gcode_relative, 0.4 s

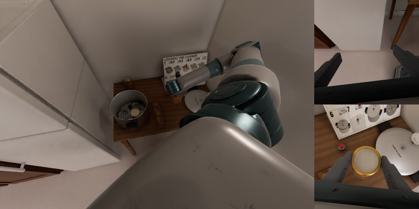R 393 -549 991, 23 -59 -77, -93 -38 1, 72. L 315 373 921, 61 -27 -75, -40 -92 0, 128. Base. Head -44 56. Camera 103 -52 1636, 40 -39 -83, -70 -71 0

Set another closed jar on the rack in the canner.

T1 G91 G1 X49.1 Y50.7 Z45.4 A0.0 B0.1 C6.7 S61.6
T2 G91 G1 X0.3 Y-0.1 Z-0.1
